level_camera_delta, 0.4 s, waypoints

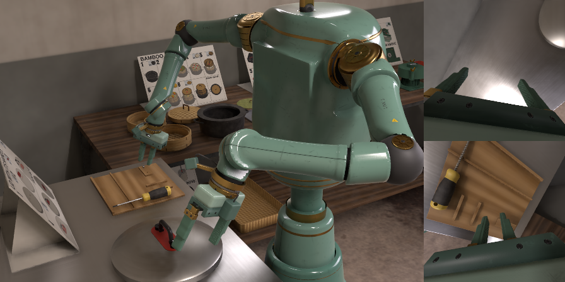R -264 812 1657, -29 96 3, -88 -28 39, 25. L -50 614 873, -45 88 -14, 58 41 71, 110. Base. Camera 913, -1 41 91, 100 3 0

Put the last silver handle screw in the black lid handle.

R475538609493521469500 L500500500
